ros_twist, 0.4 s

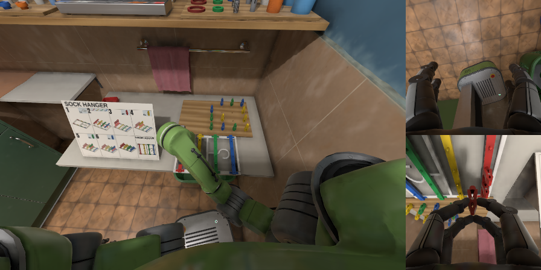R 455 -11 946, 51 -13 -85, 24 97 0, 8, tips 19 -11 146, 18 12 146, -18 5 143, -18 -6 143. L 83 440 684, 0 0 -100, 91 -42 0, 126, tips 18 74 147, 18 -74 147, -18 -74 147, -18 74 147. Base. Head -12 54. Camera 102 -14 1471, 57 -12 -81, -20 -98 0

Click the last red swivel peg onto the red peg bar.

right_twist: {linear: {x: -0.083, y: 0.105, z: -0.094}, angular: {x: 0.00, y: 0.00, z: 0.00}}
right_gripper: {position: 0.000}
right_thumb: {thumb_x: 0.000, thumb_y: 0.000, thumb_z: 0.000}
right_index: {index_x: 0.000, index_y: 0.000, index_z: 0.000}
right_middle: {middle_x: 0.000, middle_y: 0.000, middle_z: 0.000}
right_ring: {ring_x: 0.000, ring_y: 0.000, ring_z: 0.000}
left_twist: {linear: {x: -0.001, y: 0.001, z: 0.000}, angular: {x: 0.00, y: 0.00, z: 0.00}}
left_gripper: {position: 0.126}
left_thumb: {thumb_x: 0.000, thumb_y: 0.000, thumb_z: 0.000}
left_index: {index_x: 0.000, index_y: 0.000, index_z: 0.000}
left_middle: {middle_x: 0.000, middle_y: 0.000, middle_z: 0.000}
left_ring: {ring_x: 0.000, ring_y: 0.000, ring_z: 0.000}
cmd_vel: {linear: {x: 0.000, y: 0.000}, angular: {z: 0.000}}
head: {pan: 0.00, tilt: 0.00}
